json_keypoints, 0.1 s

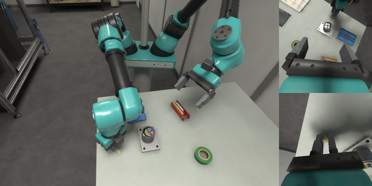R 827 -99 876, 0 -1 -100, -79 61 0, 18. L 712 168 1048, 44 -63 -64, -82 -57 -1, 94. Camera 1094 2 1431, -70 -2 -71, -4 100 2
{"right": {"points": [827.0, -98.8, 996.1, 842.2, -111.0, 876.2, 812.2, -87.9, 876.0]}, "left": {"points": [659.1, 243.6, 1124.1, 665.0, 135.6, 1046.9, 759.0, 200.1, 1048.1]}}

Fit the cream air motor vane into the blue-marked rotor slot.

{"right": {"points": [828.0, -97.9, 985.1, 843.4, -110.0, 865.2, 813.2, -87.1, 865.0]}, "left": {"points": [659.1, 243.7, 1124.2, 665.1, 135.8, 1047.0, 759.1, 200.2, 1048.2]}}
